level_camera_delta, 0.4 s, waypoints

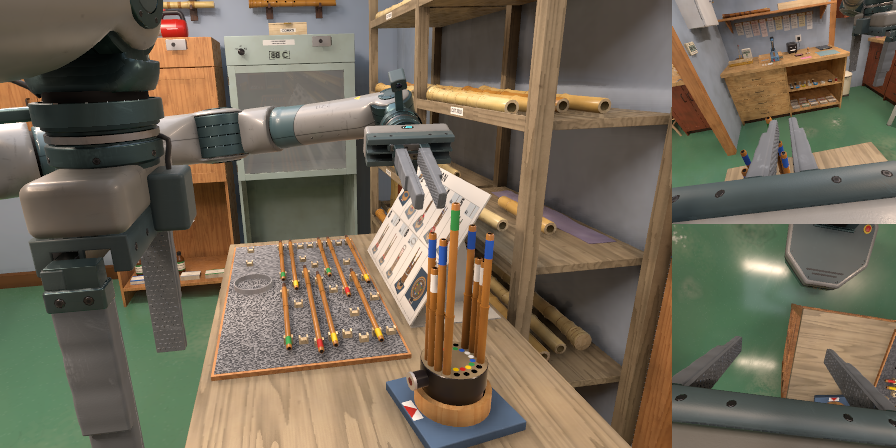R -140 211 277, 0 100 0, -14 0 99, 128. L 115 155 573, 6 33 -94, -100 0 -7, 17. Base. Camera 489, -1 31 95, 100 3 0

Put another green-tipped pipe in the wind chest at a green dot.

R500500500 L422562553558498506500 B500500500
